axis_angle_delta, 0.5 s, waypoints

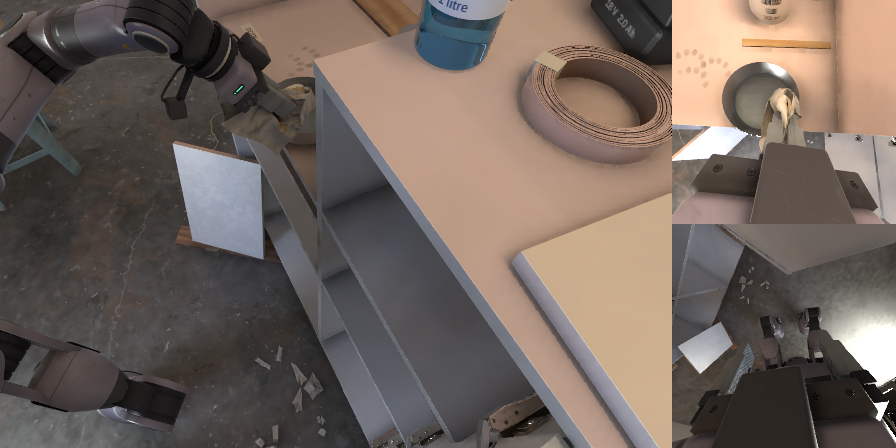R 341 6 1018, 0 0 -100, 0 -100 0, 94. L 330 599 969, 47 39 -79, 63 -77 0, 8. Camera 536 178 1400, -13 49 -86, 95 31 4

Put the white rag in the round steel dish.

right position: 0.0 0.0 0.0
left position: 1.9 9.3 0.0; rotation: 0.53 -0.54 0.65 8.2; gripper: 0.4
